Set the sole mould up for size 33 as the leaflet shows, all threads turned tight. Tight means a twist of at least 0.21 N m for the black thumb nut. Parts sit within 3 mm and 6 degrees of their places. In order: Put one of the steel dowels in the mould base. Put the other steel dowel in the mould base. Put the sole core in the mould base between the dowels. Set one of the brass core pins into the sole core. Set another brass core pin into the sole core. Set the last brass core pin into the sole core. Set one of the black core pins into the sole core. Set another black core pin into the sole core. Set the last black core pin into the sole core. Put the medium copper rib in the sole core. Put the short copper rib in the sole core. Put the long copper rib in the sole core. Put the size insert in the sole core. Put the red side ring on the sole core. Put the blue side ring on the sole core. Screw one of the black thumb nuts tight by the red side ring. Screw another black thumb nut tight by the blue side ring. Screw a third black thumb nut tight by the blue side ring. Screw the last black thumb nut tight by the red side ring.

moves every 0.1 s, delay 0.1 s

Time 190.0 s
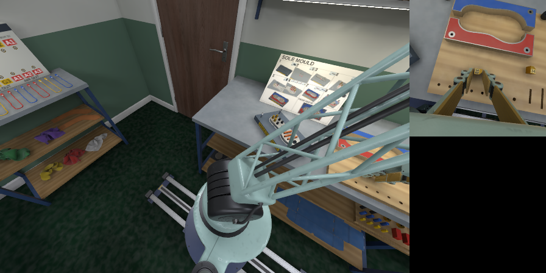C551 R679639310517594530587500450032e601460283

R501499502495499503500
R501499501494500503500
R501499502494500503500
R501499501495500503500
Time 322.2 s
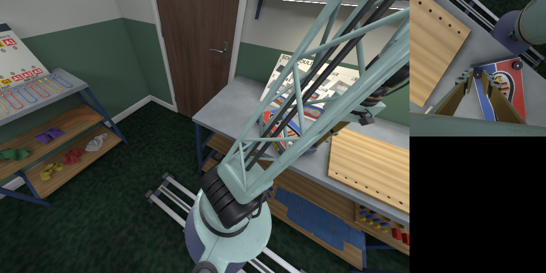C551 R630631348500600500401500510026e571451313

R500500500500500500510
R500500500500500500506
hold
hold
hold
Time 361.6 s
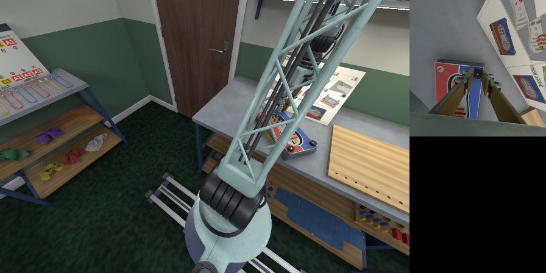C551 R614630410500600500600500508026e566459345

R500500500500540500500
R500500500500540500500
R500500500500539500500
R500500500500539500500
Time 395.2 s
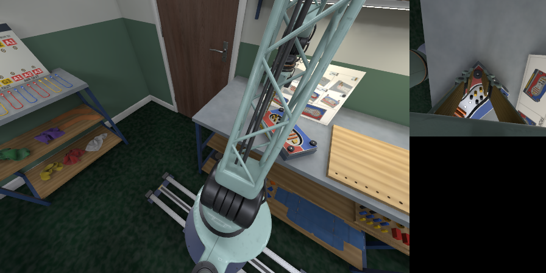C551 R584630402500600500573500568027e550452338

R500500501500540500500
R500500500500540500500
R500500500500539500500
R500500500500539500500
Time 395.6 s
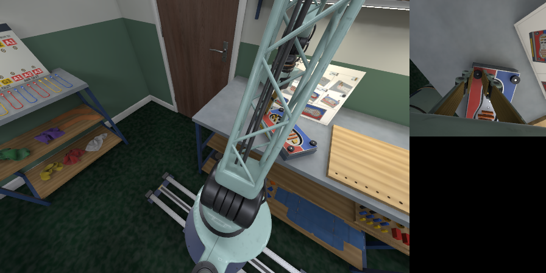C551 R584630402500600500599500514026e550452338

R500500500500540500500
R500500500500540500500
R500500500500539500500
R500500500500539500500
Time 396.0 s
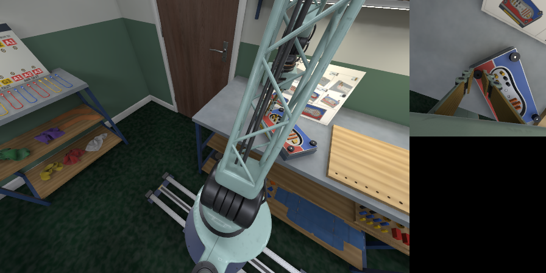C551 R584630402500600500589500455026e550452338

R500500500500540500500
R500500500500540500500
R500500500500539500500
R500500500500539500500
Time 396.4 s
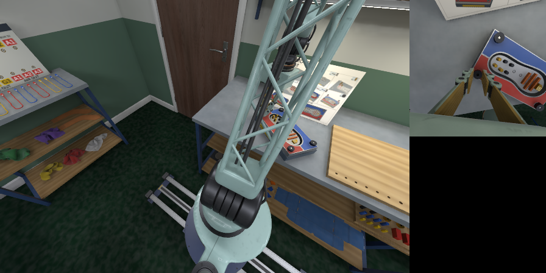C551 R584630402500600500547500412026e550452338

R500500500500540500500
R500500500500540500500
R500500500500540500500
R500500500500540500500
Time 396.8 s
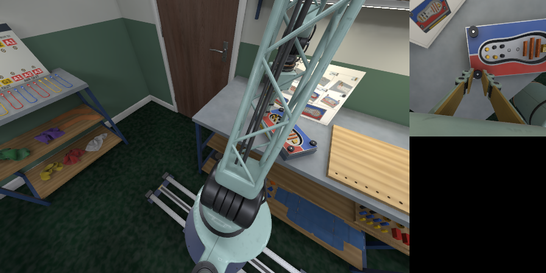C551 R584630402500600500488500401026e550452338

R500500500501539500500
R500500500500539500500
R500500500500540500500
R500500501500540500500
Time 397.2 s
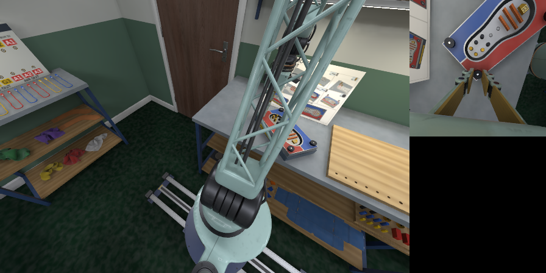C551 R584630402500600500433500426026e550452338

R500500501500540500500
R500500501500540500500
R500500500501539500500
R500500501501539500500
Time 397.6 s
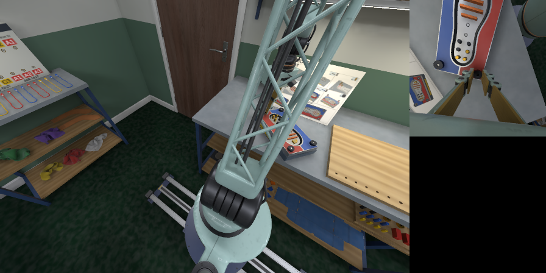C551 R584630402500600500403500478026e550452338

R500500501500539500500
R500500501500533500500
R500500501501518499500
hold
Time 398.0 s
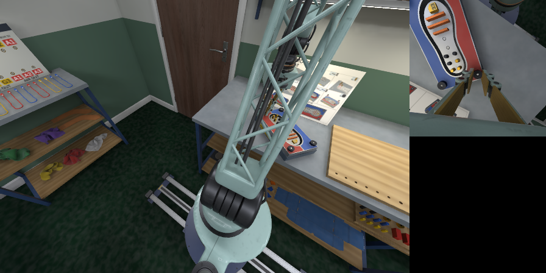C551 R584630402500600500403500523026e550452338

R500499501500500500500
hold
hold
R500499501500498500512
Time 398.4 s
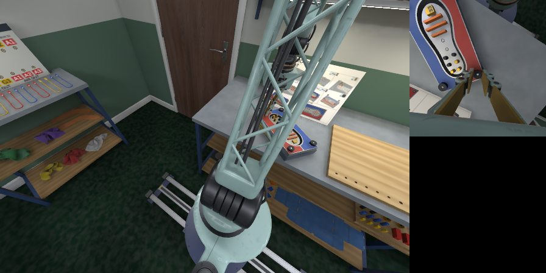C551 R584630402500600500403500523026e550452338

R500499501500495500500
R500500500501488500500
R500500499501481500500
R500500500500471500500
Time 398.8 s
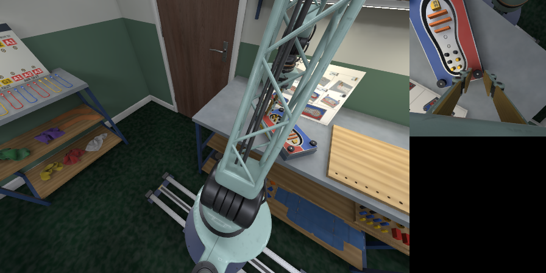C551 R584630402500600500400500507038e550452338

R500500500500463500500
R500500500500460500500
R500500500500460500500
R500500500500459500500
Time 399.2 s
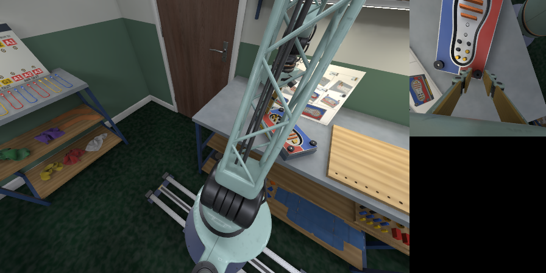C551 R584630402500600500413500450038e550452338

R500500500500459500500
R500500500500460500500
R500500500500460500500
R500500500500459500500
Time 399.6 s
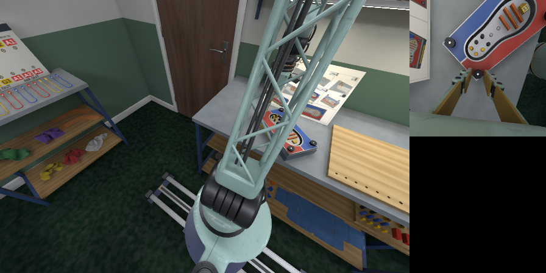C551 R584630402500600500459500409038e550452338

R500500500500459500500
R500501500500460500500
R500500500500460500500
R500500500500460500500
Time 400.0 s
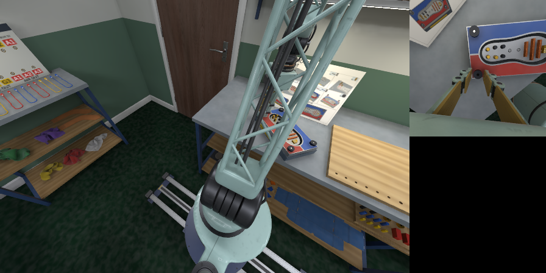C551 R584630402499600500520500402038e550452338

R500500500500460500500
R500500500500459500500
R500500500500459500500
R500500500500460500500
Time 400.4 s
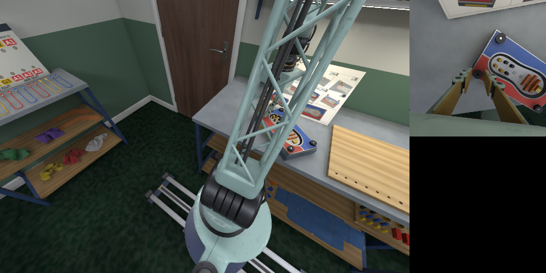C551 R584630402499600500574500433038e550452338

R500500500500460500500
R500500500500460500500
R500500500500460500500
R500500500500460500500
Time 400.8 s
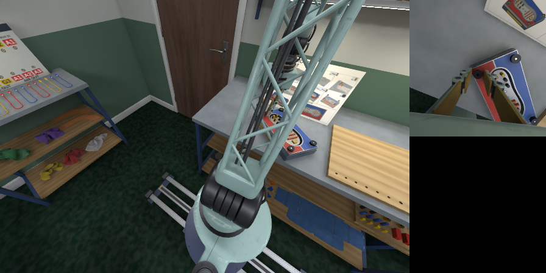C551 R584630402500600500599500488038e550452338

R500500500500459500500
R501500500500459500500
R501500500501460500500
R500500500501460500500
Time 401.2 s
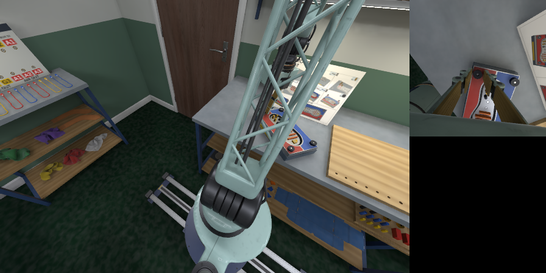C551 R584630402500600500588500548038e550452338

R499500500500460500500
R500500500500460500500
R500500500500459500500
R500500500500459500500
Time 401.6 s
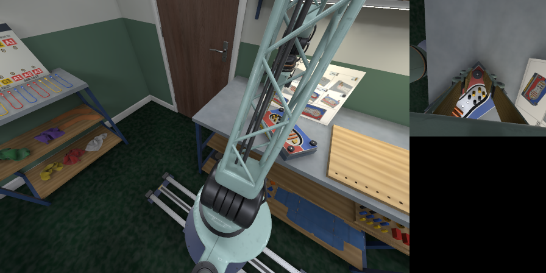C551 R584630402500600500543500590038e550452338

R500500500500460500500
R500500500500460500500
R500500500500460500500
R500500500500460500500
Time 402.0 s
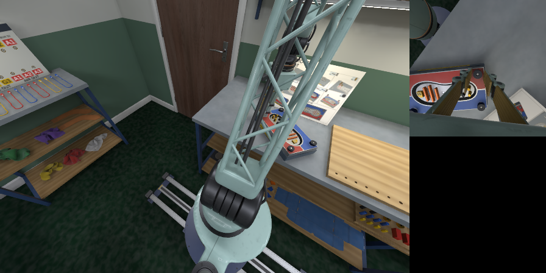C551 R584630402500600500483500598038e550452338

R500500500500459500500
R500500500500459500500
R500500500500466500500
R500500500500482500500
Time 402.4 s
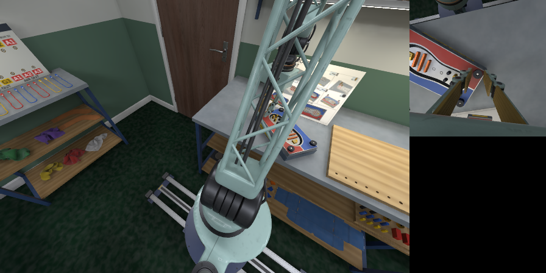C551 R584630402500600500431500572038e550452338

hold
hold
hold
R500500500500506500462
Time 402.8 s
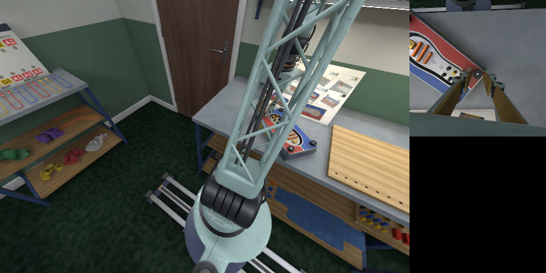C551 R584630402500600500428500569038e550452338

R500500500500512500500
R500500500500519500500
R500500500500525500500
R500500500500532500500
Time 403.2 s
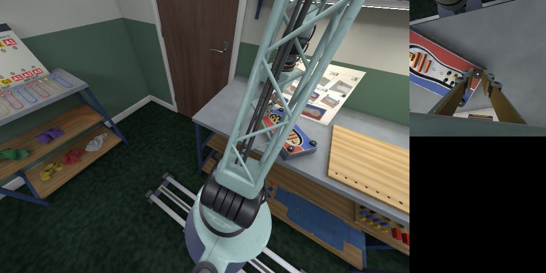C551 R584630402500600500449500586026e550452338

R500500500500537500500
R500500500500539500500
R500500500500540500500
R500500500500540500500
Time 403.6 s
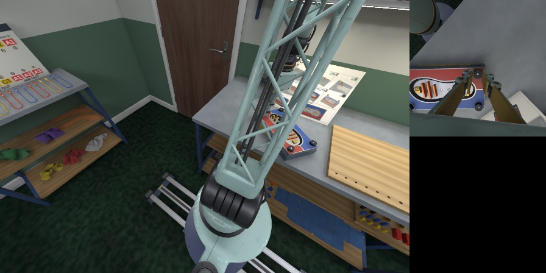C551 R584630402500600500505500600026e550452338

R500500500500540500500
R500500500500539499500
R500500501500539500500
R500500501500540500500
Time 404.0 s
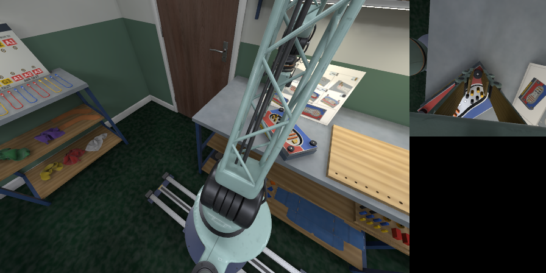C551 R584630402500600500561500579026e550452338

R500500501500540500500
R500500501500539500500
R500500501500540500500
R500500501500540500500
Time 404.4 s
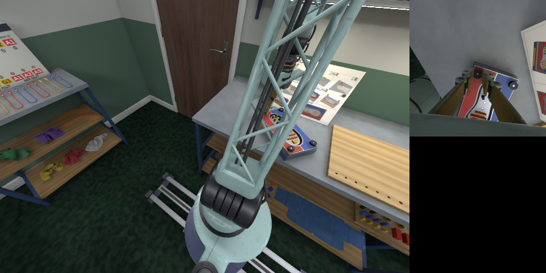C551 R584630402500600499596500529026e550452339

R500500501501540500500
R500500501501540500500
R500500501500539500500
R500500501500539500500
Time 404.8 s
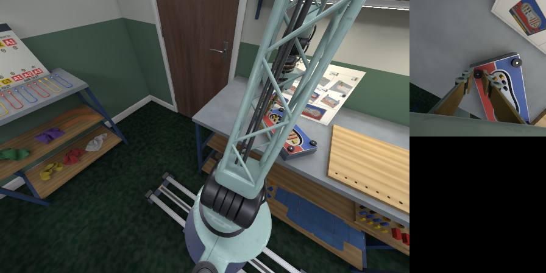C551 R584630402500600500595500469026e550452338

R500500501500540500500
R501500501500540500500
R501500501500539500500
R501500501500539500500
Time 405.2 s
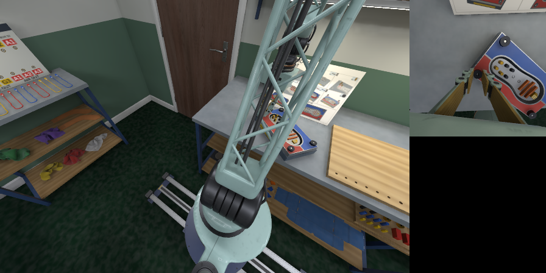C551 R584630402499600500560500420026e550452338

R501500501500540499500
R501500501500540499500
R501500501500539500500
R501500500500540500500
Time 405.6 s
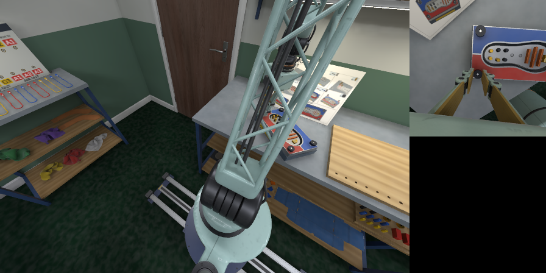C551 R584630402500600500504500400026e550452338

R501500500500540500500
R501500500500539500500
R501500500500539500500
R501500500500540500500
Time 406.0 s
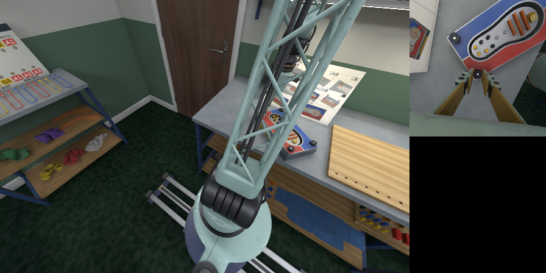C551 R584630402500600500446500416026e550452338

R501500500500540500500
R501500500500539500500
R501500500500539500500
R501500500500540500500
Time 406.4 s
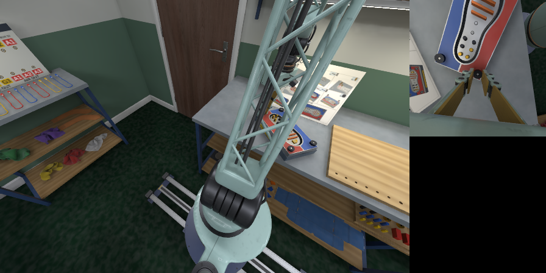C551 R584630402500600500407500462026e550452338

R500500500500540500500
R500500500500539500500
R500500500500533500500
R500499500500518500500
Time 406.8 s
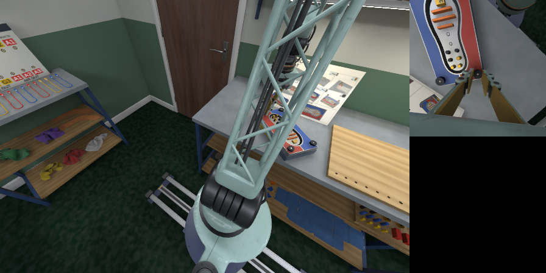C551 R584630402500600500402500518026e550452338

hold
hold
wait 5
R500498500500498500512
R500498500500496500500
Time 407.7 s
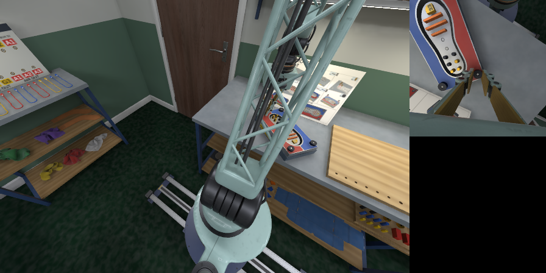C551 R584630402500600500403500522026e550452338

R500498500500489500500
R500498500500481500500
R500499500500471500500
R500501500500463500500
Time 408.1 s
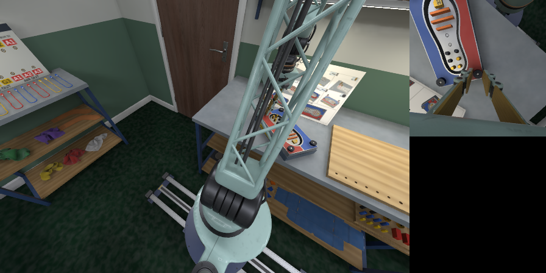C551 R584630402500600501400500500038e550452338

R500501500499460500500
R500500499500460500500
R500500500500460500500
R500499500500460500500
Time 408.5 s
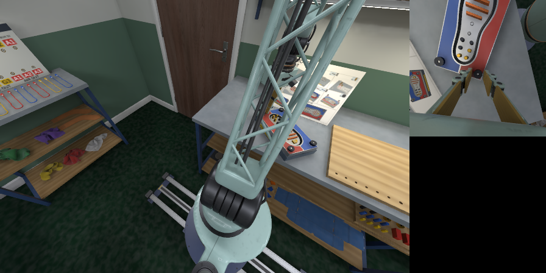C551 R584630402500600500418500443038e550452338

R500500501500459500500
R500500499500459500500
R500500500500460500500
R500500500500460500500
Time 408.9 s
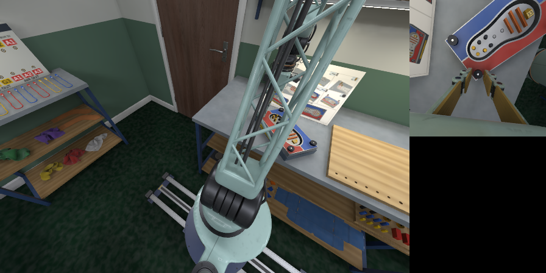C551 R584630402500600500467500406038e550452338

R500500500500460500500
R500500500500460500500
R500500500500460500500
R500500500500460500500
